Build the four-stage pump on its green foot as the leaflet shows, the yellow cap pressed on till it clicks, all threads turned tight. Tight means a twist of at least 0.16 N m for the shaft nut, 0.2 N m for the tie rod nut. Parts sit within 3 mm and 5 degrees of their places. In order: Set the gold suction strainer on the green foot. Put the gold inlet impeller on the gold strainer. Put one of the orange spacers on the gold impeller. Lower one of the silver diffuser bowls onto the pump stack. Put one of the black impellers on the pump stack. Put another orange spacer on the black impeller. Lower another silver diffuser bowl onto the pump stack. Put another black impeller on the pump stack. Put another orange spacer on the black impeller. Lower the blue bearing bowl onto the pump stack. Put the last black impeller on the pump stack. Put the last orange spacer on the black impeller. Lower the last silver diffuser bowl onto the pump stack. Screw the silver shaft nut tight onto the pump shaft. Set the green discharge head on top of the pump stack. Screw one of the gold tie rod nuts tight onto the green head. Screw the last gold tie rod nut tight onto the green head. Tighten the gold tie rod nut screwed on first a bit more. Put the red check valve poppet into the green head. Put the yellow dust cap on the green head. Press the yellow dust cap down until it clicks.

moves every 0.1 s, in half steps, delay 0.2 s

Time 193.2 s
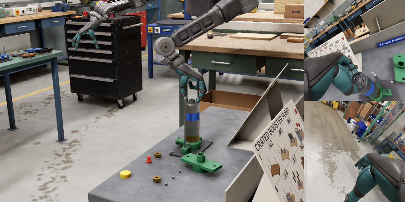C516 R409584800500600500403500477096t515488623i521606624m504606625r487607622e475529887 L536605623499600500400499498029t515475624i523431625m507431625r490460565e586515650

hold
hold
hold
hold
hold
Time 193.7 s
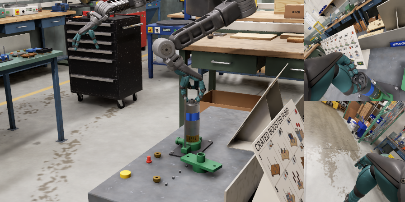C516 R409584800500600500403500477096t515488623i521606624m504606625r487607622e475529887 L536604623500600501402500480028t515475624i523432625m507431625r490460566e584519651

L502500498
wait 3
Lt500497500i500505500m500505500
hold
Lt500497501i500505500m500505500
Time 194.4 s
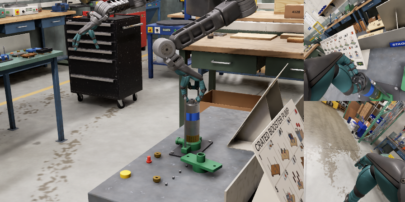C516 R409584800500600500403500477096t515488623i521606624m504606625r487607622e475529887 L536604623500600500402500480028t515475624i523432625m507431625r490460566e585519650

L500500502t500497500i500505500m500505500
Lt500502500i500505500m500505500
Li500505500m500505500
Li500500499m500505500
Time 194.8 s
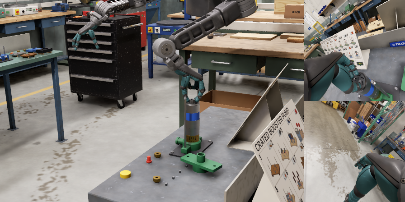C516 R409584800500600500403500477096t515488623i521606624m504606625r487607622e475529887 L536604623500600500402500480020t515472625i523438625m507438625r490460566e585519650

Li500499500m500506500
Lt501492499i499505499m500504498
Lt502475492i498514495m499511493r500500498
Lt504461483i496521491m498518489r500500497
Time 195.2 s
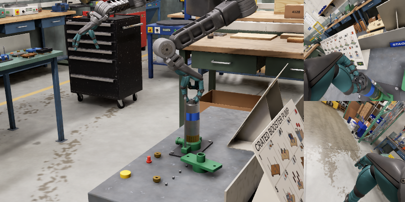C516 R409584800500600500403500477096t515488623i521606624m504606625r487607622e475529887 L536605623500600501402500480018t515474624i524439625m507443626r490460566e585519651

L498500498t504466485i497518492m498515491r500500497
L498500498500504500500t504471488i498517493m499513493r500500497
L498500500500530500500r500500497
L502500498498560500500t505469486i495522491m502506497
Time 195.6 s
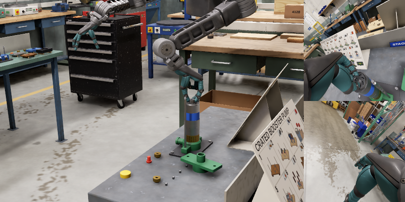C516 R409584800500600500403500477096t515488623i521606624m504606625r487607622e475529887 L536605623500600501402500480010t514469623i523441625m503449622r490460563e584519651

L504500493498578502500t505466484i494525489m499508496r500499497
L502500492500582502500t506462481i497528487m499508496
L500502492500582500500t509464481i500529485m500503498r500499497
L495502487500576502500t510465481i496527488m499511494r500499498
